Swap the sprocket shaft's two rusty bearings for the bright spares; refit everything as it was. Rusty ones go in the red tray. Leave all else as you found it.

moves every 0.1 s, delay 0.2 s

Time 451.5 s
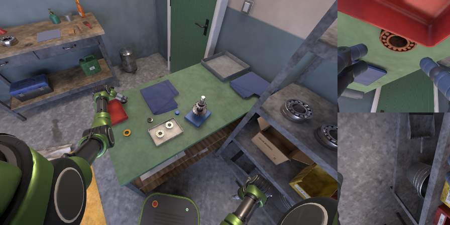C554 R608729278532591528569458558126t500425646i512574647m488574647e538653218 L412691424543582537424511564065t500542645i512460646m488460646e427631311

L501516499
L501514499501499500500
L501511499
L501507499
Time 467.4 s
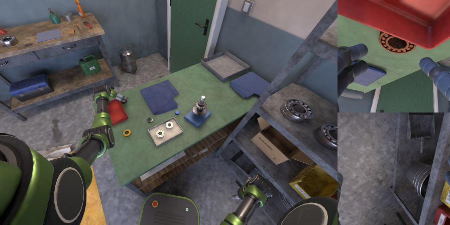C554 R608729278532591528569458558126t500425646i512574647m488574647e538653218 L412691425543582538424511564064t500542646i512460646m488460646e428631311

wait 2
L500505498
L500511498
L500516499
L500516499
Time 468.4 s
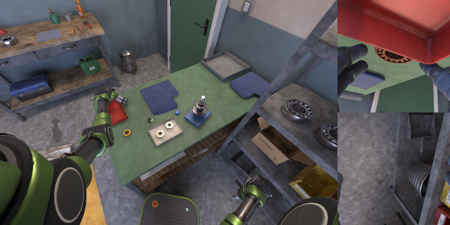C554 R608729278532591528569458558126t500425646i512574647m488574647e538653217 L412698424543582538424511564064t500542646i512460646m488460646e427630312

hold
hold
L500491499
L500483499
L500477499
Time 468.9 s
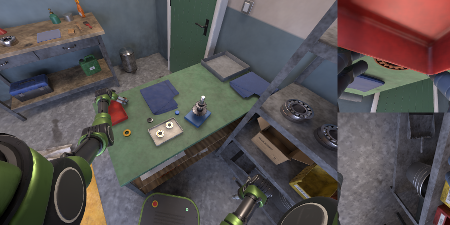C554 R608729278532591528569458558126t500425646i512574647m488574647e538653218 L412699424543582538424511564064t500542646i512460646m488460646e427630312

L501477499
L501483499
hold
hold
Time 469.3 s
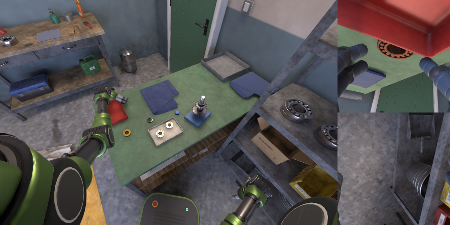C554 R608729278532591528569458558126t500425646i512574647m488574647e538653218 L412692424543582538424510564064t500542646i512460646m488460646e428632310

hold
hold
L500505499
L500511499
L501516499
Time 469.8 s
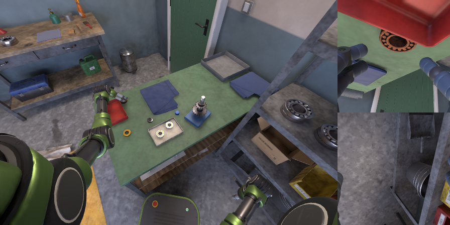C554 R608729278532591528569458558126t500425646i512574647m488574647e538653218 L412691424543582538424511564064t500542646i512460646m488460646e428632310

L501516500
L501514499
L500511499
L500507498
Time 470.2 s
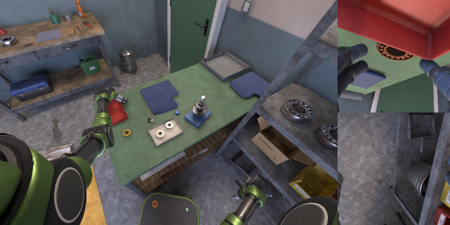C554 R608729278532591528569458558126t500425646i512574647m488574647e538653218 L412697425543582538424511564064t500542646i512460646m488460646e427630312

L500503499
hold
hold
L501499499500501499500
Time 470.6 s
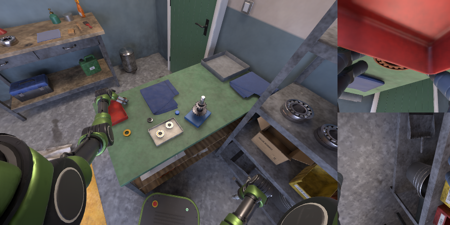C554 R608729278532591528569458558126t500425646i512574647m488574647e538653218 L412699425543582538424511564064t500542645i512460646m488460646e427630312

hold
hold
L500500499500500500500
hold
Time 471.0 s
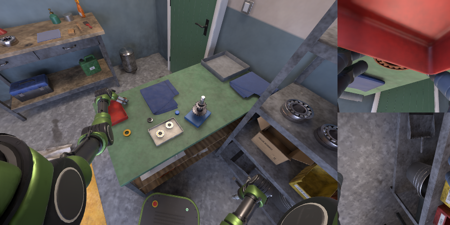C554 R608729278532591528569458558126t500425646i512574647m488574647e538653218 L412699425544582538424511564064t500541645i512460646m488460646e427629312

hold
L501491499
L501483499
L501477499
L500477498
L500483498
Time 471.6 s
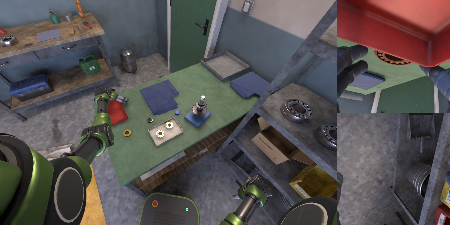C554 R608729278532591528569458558126t500425646i512574647m488574647e538653217 L412695424544582538424511564064t500542646i512460646m488460646e427631311

hold
hold
hold
hold
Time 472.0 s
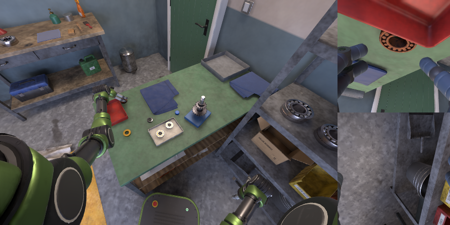C554 R608729278532591528569458558126t500425646i512574647m488574647e538653218 L412691424544582537424511564064t500542646i512460646m488460646e427631310

L501505500
L501511500
L501515499
L501516499
L500514498
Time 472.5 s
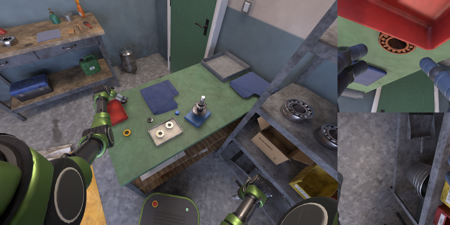C554 R608729278532591528569458558126t500425646i512574647m488574647e538653218 L412693425544582537424511564064t500542646i512460646m488460646e427631311

L500511499
L500507499
hold
hold
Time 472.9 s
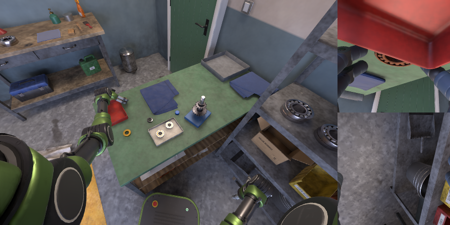C554 R608729278532591528569458558126t500425646i512574647m488574647e538653218 L412699425544582537424511564064t500542646i512460646m488460646e427629312

hold
L501491499
L501483499
L501477499
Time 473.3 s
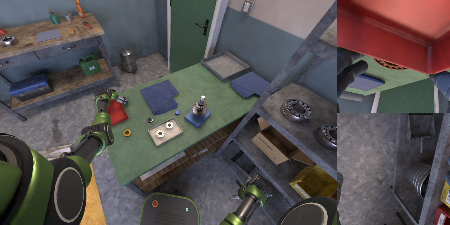C554 R608729278532591528569458558126t500425646i512574647m488574647e538653218 L412699425544582537424511564064t500542646i512460646m488460646e427629312

L500477498
L500484498
L500490499
hold
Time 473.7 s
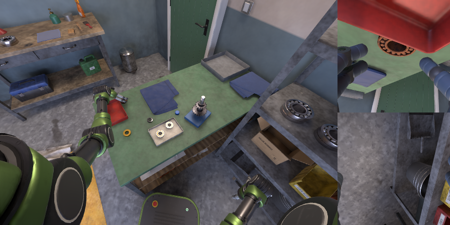C554 R608729278532591528569458558126t500425646i512574647m488574647e538653218 L412692425544582538424511564064t500542646i512460646m488460646e427631311

hold
hold
hold
L501505499
L501511499
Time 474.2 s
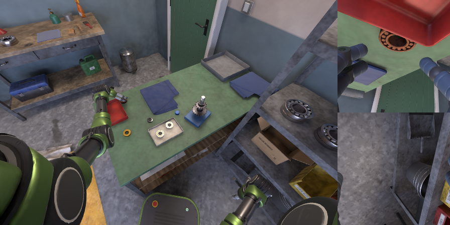C554 R608729278532591528569458558126t500425646i512574647m488574647e538653218 L412691425544582537424511564064t500542646i512460646m488460646e427631311

L501516499
L500517499
L500515499
L500512498
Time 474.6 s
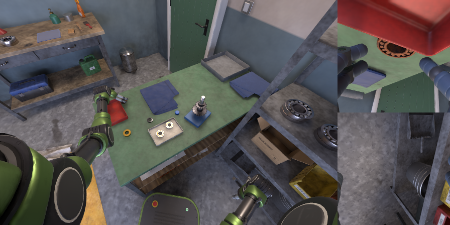C554 R608729278532591528569458558126t500425646i512574647m488574647e538653218 L412696425544582537424511564064t500542646i512460646m488460646e427630312

hold
hold
hold
hold
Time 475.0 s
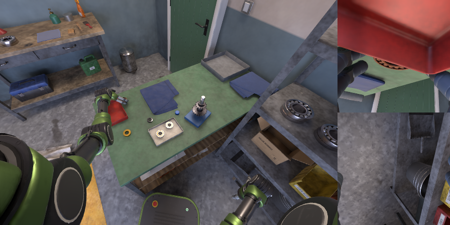C554 R608729278532591528569458558126t500425646i512574647m488574647e538653218 L412699425544582538424511564064t500542646i512460646m488460646e427629312

L501491499
L501483499
L501477500
L500478499
L500484499
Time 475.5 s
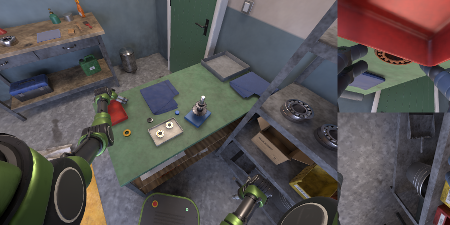C554 R608729278532591528569458558126t500425646i512574647m488574647e538653218 L412694425544582538424511564064t500542646i512460646m488460646e427630311

hold
hold
L501497499
L501498499
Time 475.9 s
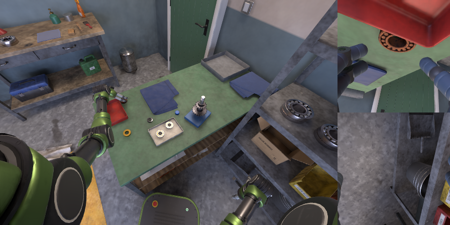C554 R608729278532591528569458558126t500425646i512574647m488574647e538653218 L412691425544582537424511564064t500542646i512460646m488460646e427631311

hold
L501502499
L501508499
L500513499
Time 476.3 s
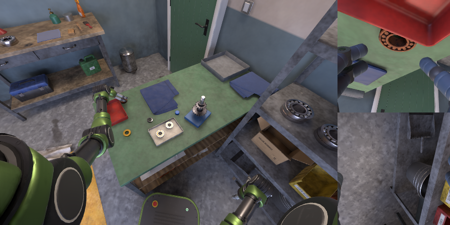C554 R608729278532591528569458558126t500425646i512574647m488574647e538653218 L412691425544582537424511564064t500542646i512460646m488460646e427631311

L500516498500499500500
L500515498
L500513498
L501509499
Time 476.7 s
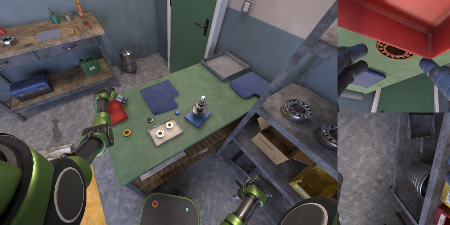C554 R608729278532591528569458558126t500425646i512574647m488574647e538653218 L412696425544582538424511564064t500542646i512460646m488460646e427630312

hold
hold
hold
hold
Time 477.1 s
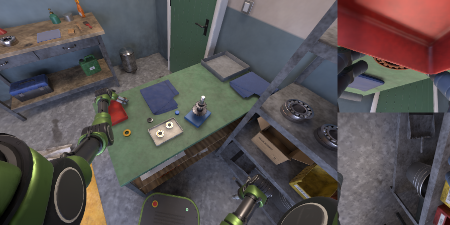C554 R608729278532591528569458558126t500425646i512574647m488574647e538653218 L412699425543582538424511564064t500542646i512460646m488460646e427630312

L500491499
L500483499
L500477499
L501478498
L501484498
L501490499
